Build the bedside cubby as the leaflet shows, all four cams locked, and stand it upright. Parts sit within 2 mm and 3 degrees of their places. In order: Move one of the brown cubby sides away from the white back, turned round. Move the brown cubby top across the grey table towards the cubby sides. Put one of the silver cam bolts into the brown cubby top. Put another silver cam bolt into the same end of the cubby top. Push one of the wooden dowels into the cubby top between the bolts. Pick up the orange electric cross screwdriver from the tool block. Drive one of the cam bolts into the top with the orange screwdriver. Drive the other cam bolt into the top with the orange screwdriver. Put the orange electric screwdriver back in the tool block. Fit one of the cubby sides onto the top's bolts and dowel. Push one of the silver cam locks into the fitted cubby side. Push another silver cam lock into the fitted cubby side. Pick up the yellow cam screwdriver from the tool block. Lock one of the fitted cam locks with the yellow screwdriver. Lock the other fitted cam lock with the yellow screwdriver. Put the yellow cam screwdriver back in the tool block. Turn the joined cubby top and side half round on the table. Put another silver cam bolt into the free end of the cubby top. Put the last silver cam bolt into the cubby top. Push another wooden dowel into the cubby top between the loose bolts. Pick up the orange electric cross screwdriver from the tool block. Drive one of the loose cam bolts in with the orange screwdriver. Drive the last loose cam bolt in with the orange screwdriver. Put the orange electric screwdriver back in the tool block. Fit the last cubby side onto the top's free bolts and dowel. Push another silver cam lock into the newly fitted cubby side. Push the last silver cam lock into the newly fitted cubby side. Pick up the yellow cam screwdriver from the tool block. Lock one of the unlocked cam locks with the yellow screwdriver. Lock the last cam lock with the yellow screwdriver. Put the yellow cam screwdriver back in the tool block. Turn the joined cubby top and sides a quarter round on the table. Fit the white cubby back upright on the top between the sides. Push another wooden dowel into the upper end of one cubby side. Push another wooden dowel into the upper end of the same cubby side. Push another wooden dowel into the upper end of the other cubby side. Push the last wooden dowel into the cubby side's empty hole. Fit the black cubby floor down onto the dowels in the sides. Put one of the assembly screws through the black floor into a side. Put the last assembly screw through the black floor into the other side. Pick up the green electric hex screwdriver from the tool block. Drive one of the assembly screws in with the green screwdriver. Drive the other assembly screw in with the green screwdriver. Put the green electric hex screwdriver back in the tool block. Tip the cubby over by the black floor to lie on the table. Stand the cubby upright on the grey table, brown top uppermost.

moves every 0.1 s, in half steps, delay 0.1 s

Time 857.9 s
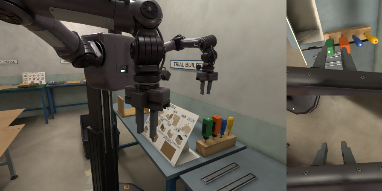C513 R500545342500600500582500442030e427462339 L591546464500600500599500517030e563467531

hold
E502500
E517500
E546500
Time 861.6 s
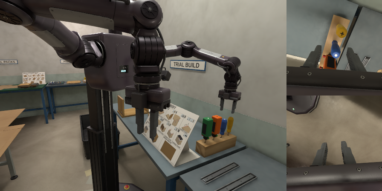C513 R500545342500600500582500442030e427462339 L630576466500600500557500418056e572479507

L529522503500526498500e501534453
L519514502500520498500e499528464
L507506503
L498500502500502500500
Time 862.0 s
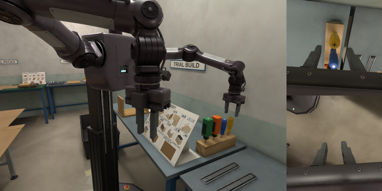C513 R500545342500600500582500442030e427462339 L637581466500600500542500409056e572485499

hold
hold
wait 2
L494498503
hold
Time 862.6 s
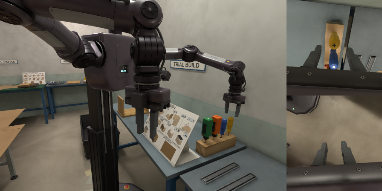C513 R500545342500600500582500442030e427462339 L637581466500600500541500409056e572486498

L494496501
hold
hold
hold
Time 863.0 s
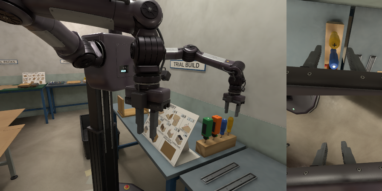C513 R500545342500600500582500442030e427462339 L637580466500600500541500409056e572486498

L499510504498500500500
L501522506498500502500
L501534504
L500544502498500502500
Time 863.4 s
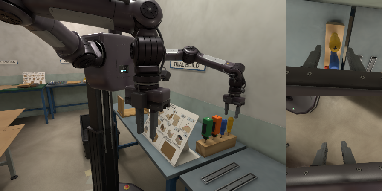C513 R500545342500600500582500442030e427462339 L637585467499600499541500409056e572489495

L496550503e493554463
L494552501
L494552501
L494546501
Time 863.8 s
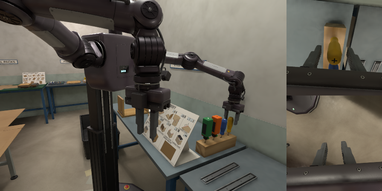C513 R500545342500600500582500442030e427463339 L638596467498600499541500409056e571497491

L494538501
L494526501
L494512501
hold
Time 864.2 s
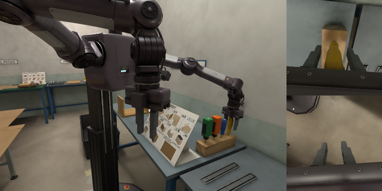C513 R500545342500600500582500442030e427463339 L638604466498600499541500409056e569506485

hold
L493496503500500498460
L493496503500500498460
L493496503500500500460
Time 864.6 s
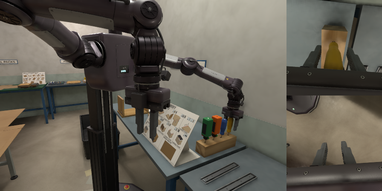C513 R500545342500600500582500442030e427463339 L638604466498600499541499409056e569506485

hold
hold
L492498502500500500460
L493498503500500500467
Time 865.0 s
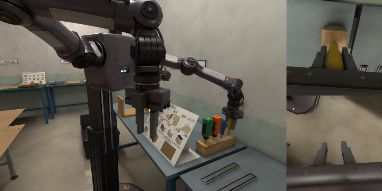C513 R500545342500600500582500442030e427463339 L638604466498600499541500409027e569506485

hold
hold
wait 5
L490496502
hold
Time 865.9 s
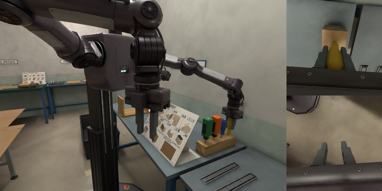C513 R500545342500600500582500442030e427463339 L638604466498600499541500409027e569506485

hold
hold
L491484504
L493468503
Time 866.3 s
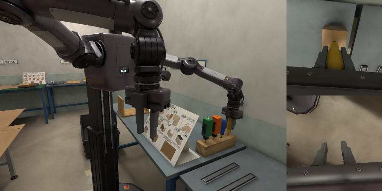C513 R500545342500600500582500442030e427463339 L637604466498600499541500409027e569505486

L493450505
L493440503
L493436503
L493438503
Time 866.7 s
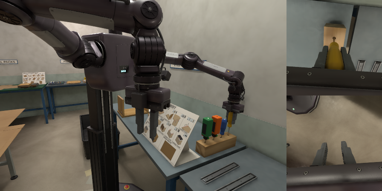C513 R500545342500600500582500442030e427463339 L638593466498600499541500409027e571497492

L494448503
L494464503
L494480501
hold
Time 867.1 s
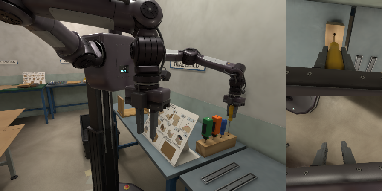C513 R500545342500600500582500442030e427463339 L637583467498600499541500409027e572490496

hold
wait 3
L496498501
hold
hold
